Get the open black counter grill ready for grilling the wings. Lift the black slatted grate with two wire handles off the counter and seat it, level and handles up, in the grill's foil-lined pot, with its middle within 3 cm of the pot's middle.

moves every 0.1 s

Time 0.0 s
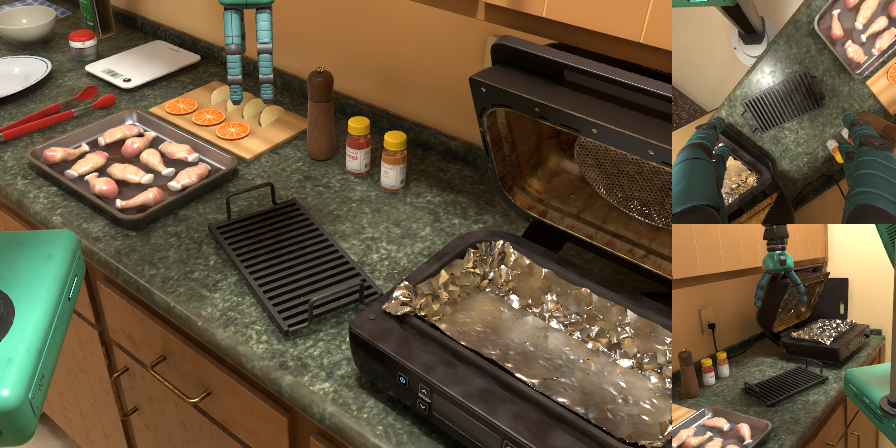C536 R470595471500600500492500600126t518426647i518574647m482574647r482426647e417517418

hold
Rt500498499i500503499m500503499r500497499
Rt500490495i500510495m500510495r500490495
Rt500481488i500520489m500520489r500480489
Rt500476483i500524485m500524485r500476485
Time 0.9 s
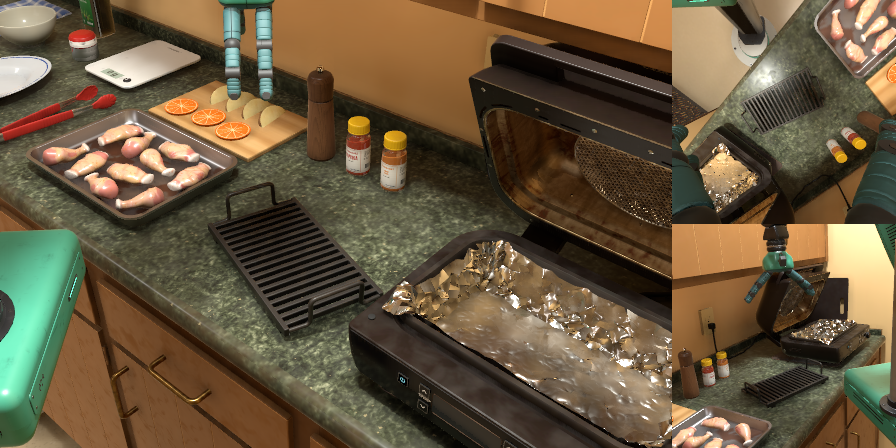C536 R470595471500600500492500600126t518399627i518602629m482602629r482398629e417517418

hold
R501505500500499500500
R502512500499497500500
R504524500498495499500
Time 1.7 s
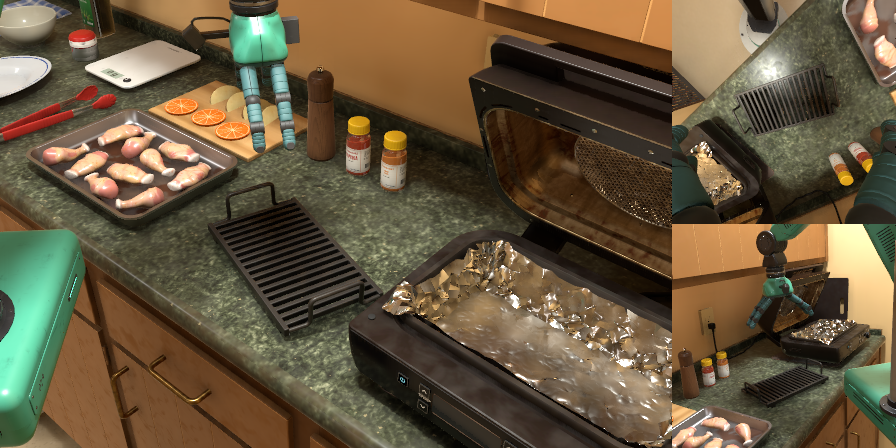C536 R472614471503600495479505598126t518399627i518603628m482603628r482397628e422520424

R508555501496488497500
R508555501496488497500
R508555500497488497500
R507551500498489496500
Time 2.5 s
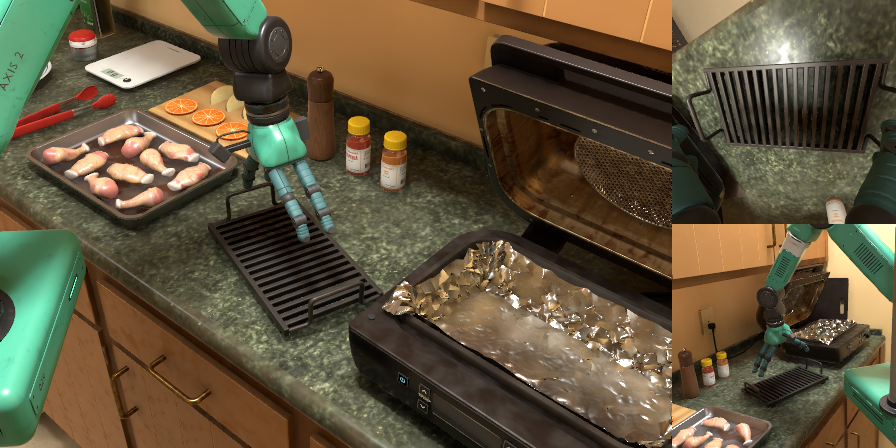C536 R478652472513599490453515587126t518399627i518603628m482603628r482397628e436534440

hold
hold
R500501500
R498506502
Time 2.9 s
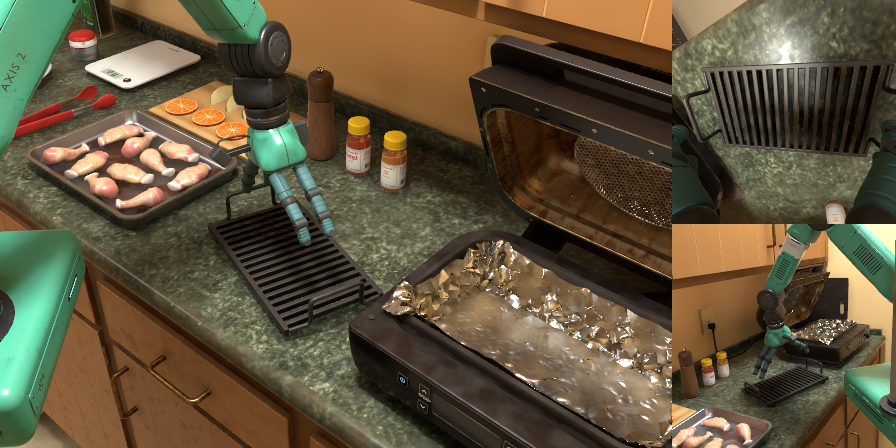C536 R478654471513599489452516586126t518399627i518603628m482603628r482397628e436535441

R496512506501500500500
R494518510
R493524511501499499500
R493525512
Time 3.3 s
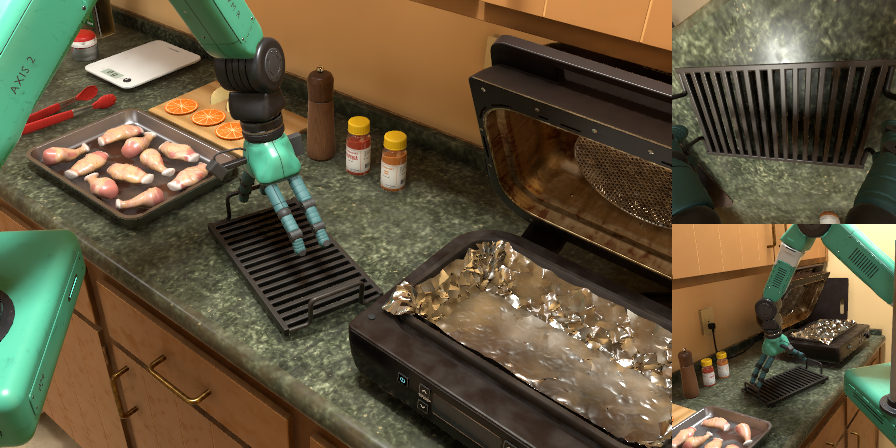C536 R476661475514599490452515586126t518399627i518603628m482603628r482397628e437538446

R493524511
R495520509499500500500
R496516507498501499500
R497511505497501498500
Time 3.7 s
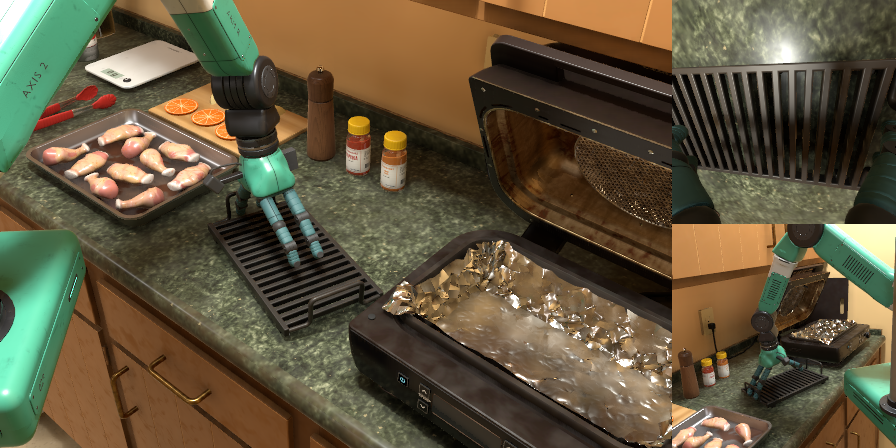C536 R474669478515598489452517586126t518399627i518603628m482603628r482397628e439544452

R498508504497500498500
hold
R500502501499500499500
hold
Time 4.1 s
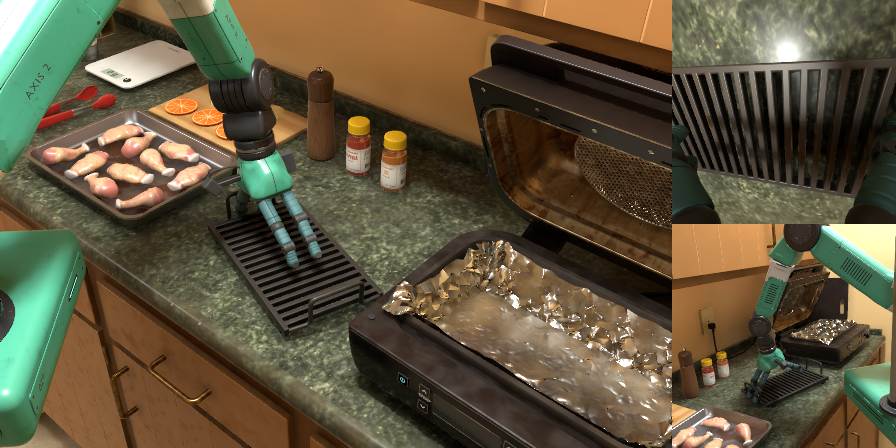C536 R474671479517598486453521586126t518399627i518603628m482603628r482397628e438546454

hold
hold
R500496499496500498500
R499491499492501496500
R498487501488501493500
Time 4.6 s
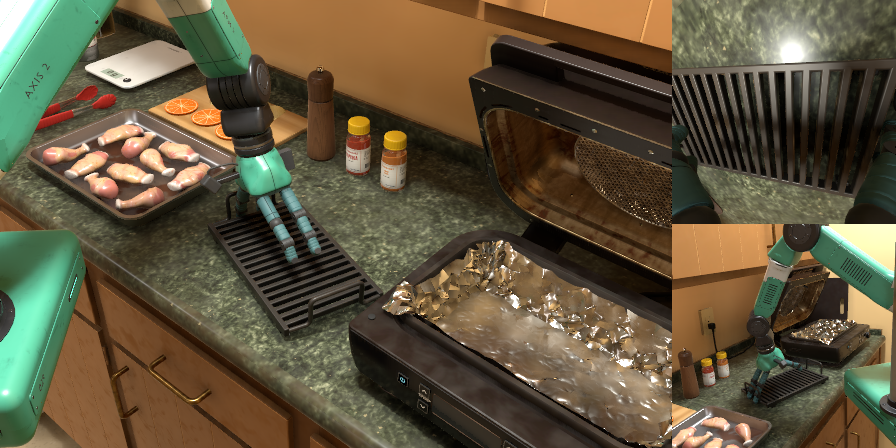C536 R474670479519597483453524585126t518399627i518603628m482603628r482397628e437547456

R498485501485501491500
R498485501483502490500
R498484500483502491500
R499476501
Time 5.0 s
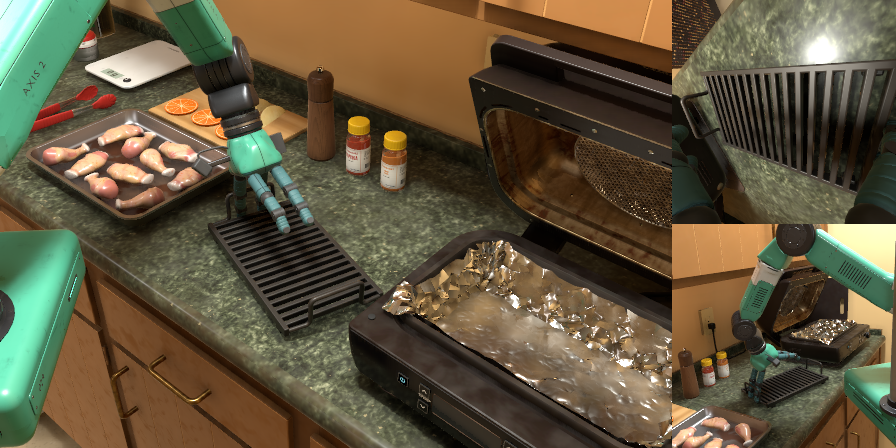C536 R473663478530587460460549577126t518399627i518604627m482604627r482397628e431549462

R499465501497500498500i500498502m500498501
R501452498502498500500i500495504m500496503
R503444495502497501500i500492506m500493506
R507441492501496501500i500491508m500492507
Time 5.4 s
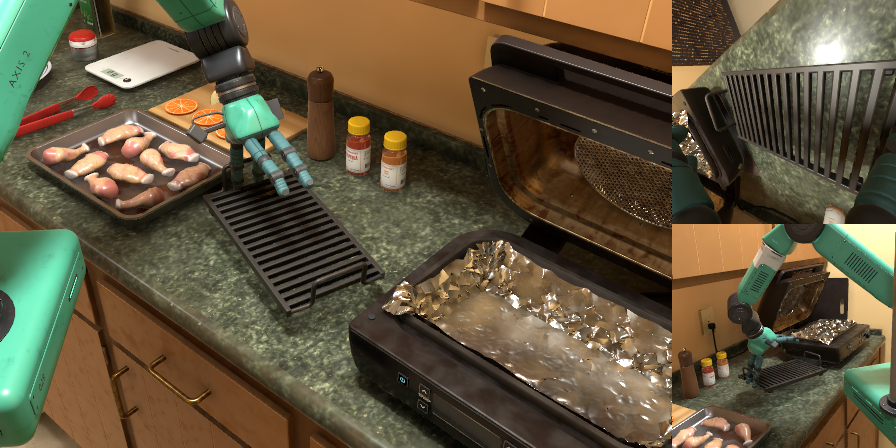C536 R474646478531586461459550576126t518399627i518607625m482607624r482397628e427540455

R512443488500495500500i500491507m500491507
R521450480499495499500i500491507m500491507
R530460471499495499500i500490507m500490507
R538473465499495499500i500490507m500490507
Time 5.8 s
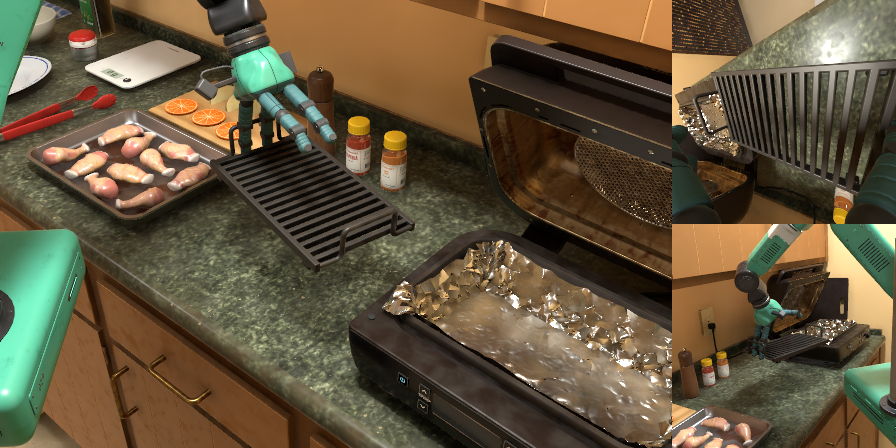C536 R480628472533587463454549574126t518399627i518605626m482605627r482397628e425529441

R542483462499495499500i500490506
R543491461499496499500i500492505m500492505
R544496462499496499500m500493504
R545499461499496499500
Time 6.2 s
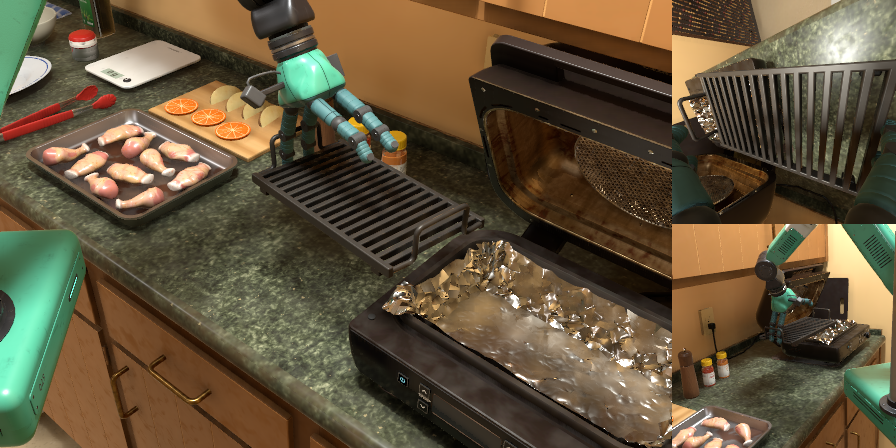C536 R499623455535587466448548570126t518399627i518601629m482601629r482397628e432527432

R545501461500496499500
R545501461500496499500i500494503m500495503
R545501462499496499500i500495503
R545502463499496498500
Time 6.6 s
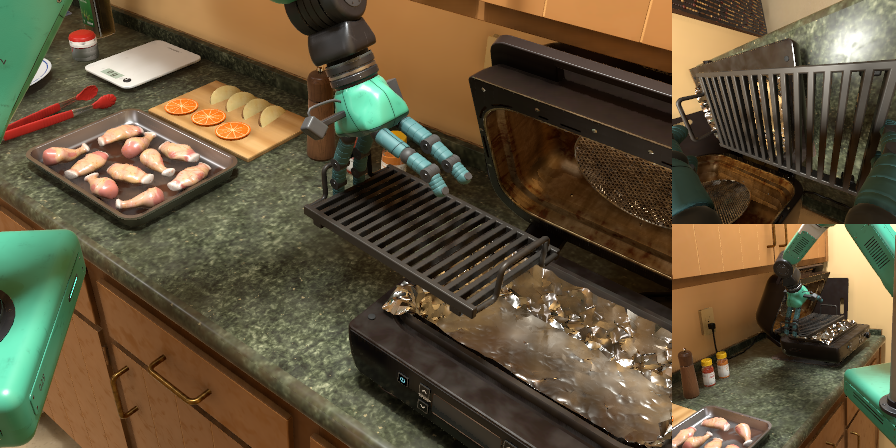C536 R518624439536588468444548568126t518399627i518601630m482601630r482397628e441529424

R545503463499497498500
R546502463500497498500i500496503m500496503
R546502464500496499500
R543504467m500496503
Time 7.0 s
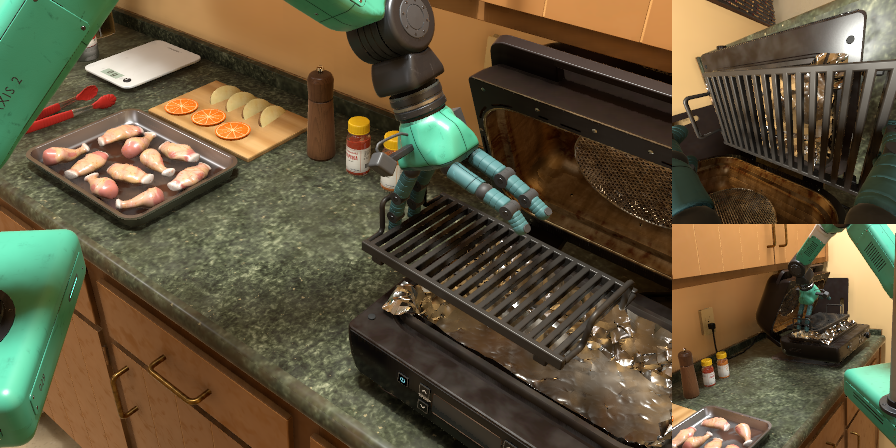C536 R537626424538588471441547565126t518399627i518603628m482603628r482397628e452534417

R538505472499497498500i500494504m500494504
R529503480i500493505
R519501487499498498500m500493505
R509499494i500493505m500493505
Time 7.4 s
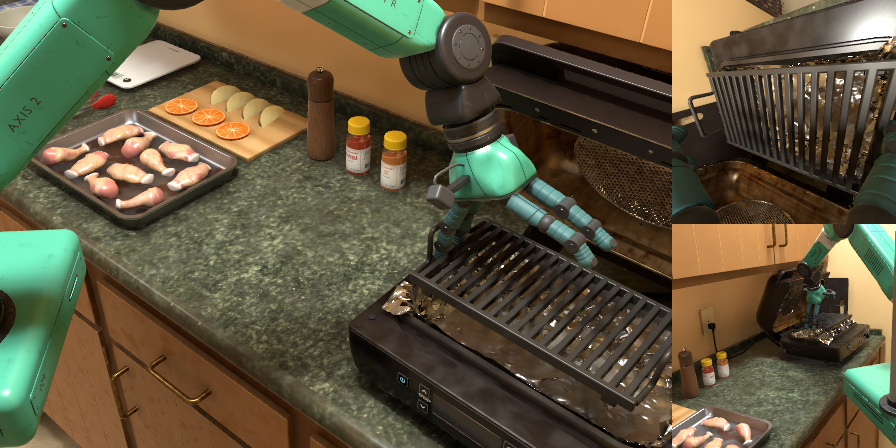C536 R550629414539588471439548563126t518399627i518604628m482603628r482397628e460540413

Ri500492505m500493505
Rm500492505
R499497500
Ri500493505
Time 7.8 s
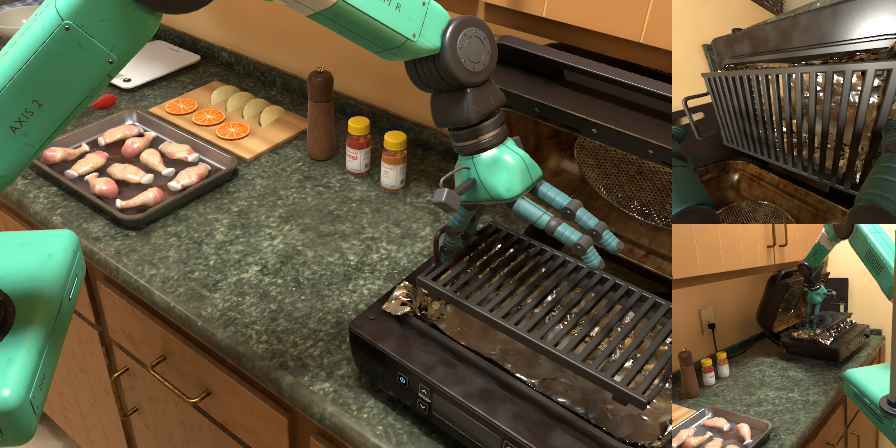C536 R551629414540587472439548563126t518399627i518602629m482602629r482397628e460540413

hold
hold
Ri500494504
R500501502
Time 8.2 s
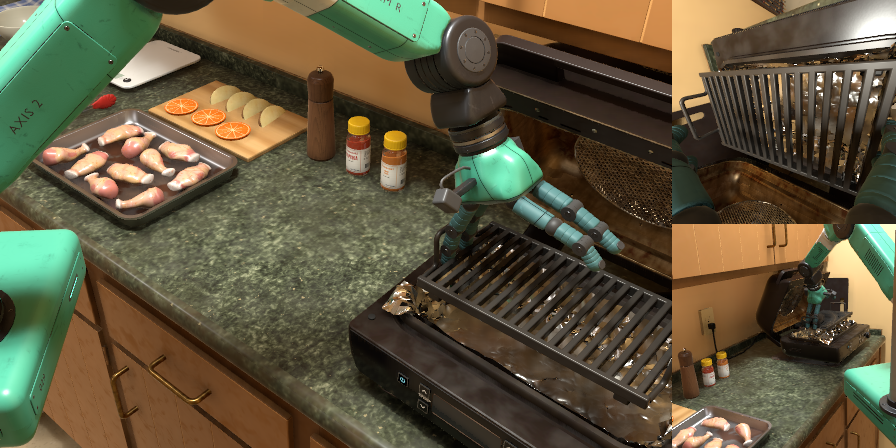C536 R551629414540587472439548563126t518399627i518602629m482601629r482397628e460540413

R503508504499501499500m500495503
R504517505
R504525503i500495504
R502529501m500495503
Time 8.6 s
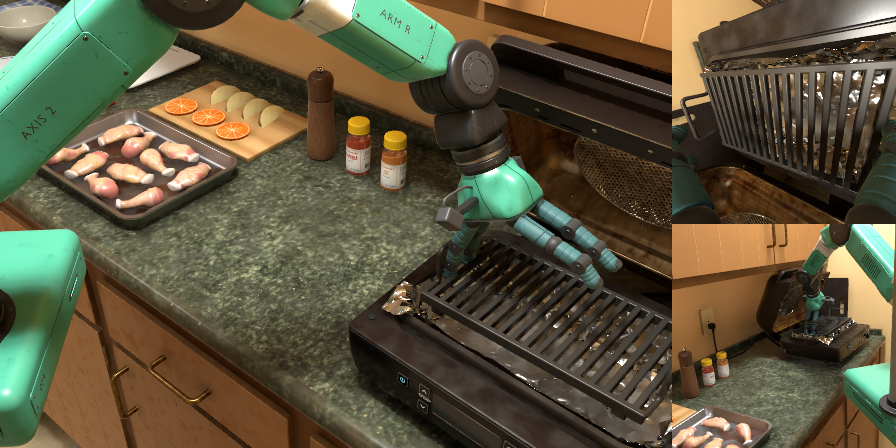C536 R552637415539587471439548563126t518399627i518603628m482602629r482397628e464544415

R500531501i500495504
R499529501
R499526501i500493505
R499519500
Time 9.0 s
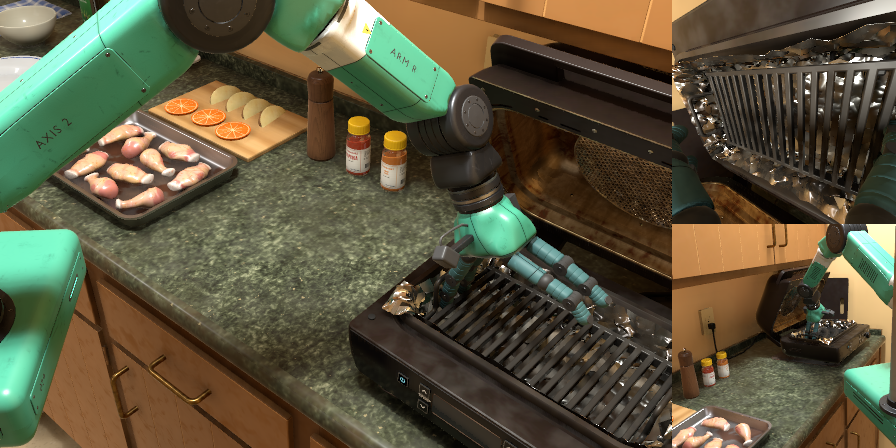C536 R552650415539587471439548563126t518399627i518603628m482603628r482397628e468550416

R499513500i500492505
R499508500
R499507500
R499505500m500494504
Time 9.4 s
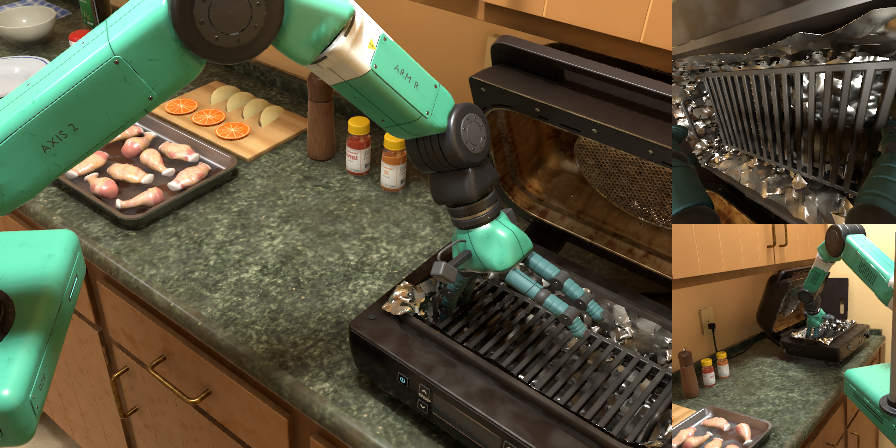C536 R552655415539587471439548563126t518399627i518602629m482602629r482397628e470553416

R499502500499500500500i500494504
hold
R500498500
hold
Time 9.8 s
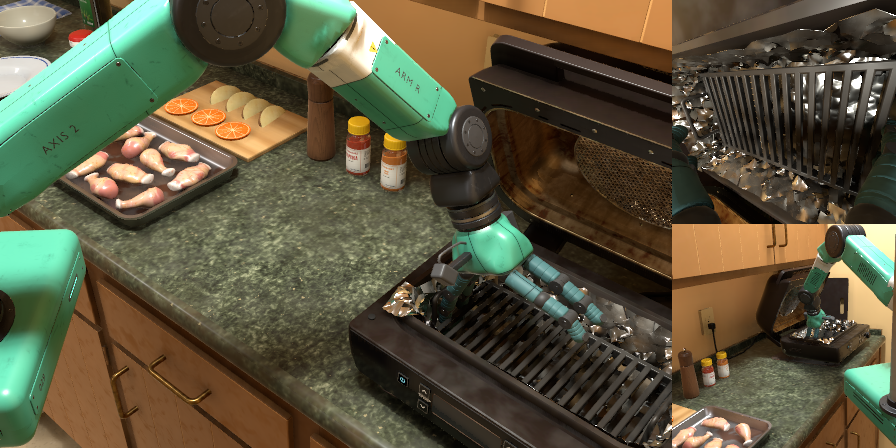C536 R552655415538588471439547563126t518399627i518602629m482602629r482397628e470554416

hold
R499500501500500500500m500495503
R499502502503499502500i500495504
R500505502506498506500
